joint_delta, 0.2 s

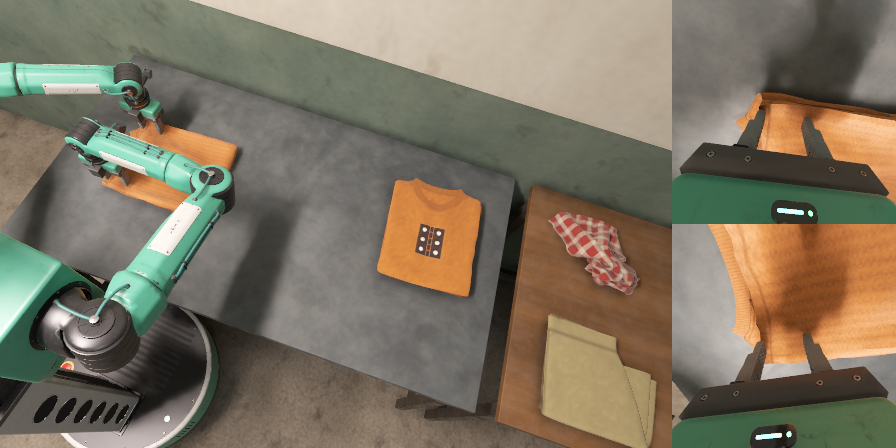R joints 76 0 -92 92 76 -88 87, 466 145 31, 0 1 -100, 9 -100 -1, 52. L joints 84 30 -97 81 -94 80 -124, 669 163 30, 0 1 -100, 8 -100 -1, 52. Torso joints 591. Base. Camera 86 -634 1175, 42 10 -90, 40 -91 8

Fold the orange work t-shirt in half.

R499499499500499501501500 L499499499498499498500500 B500500500
